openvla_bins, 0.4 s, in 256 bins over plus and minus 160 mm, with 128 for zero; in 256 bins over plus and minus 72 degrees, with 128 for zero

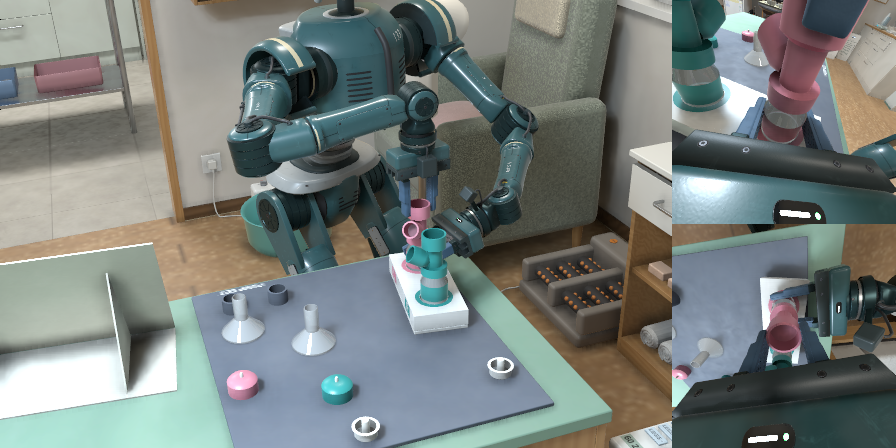R 157 -34 1603, 6 89 46, 92 -23 33, 43. L 157 62 1650, -86 47 -19, -40 -40 82, 49. Base. Camera 1673, -6 -89 -46

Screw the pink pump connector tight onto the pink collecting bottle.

129 128 128 132 185 158 73 128 128 128 128 128 128 104 128 128 128
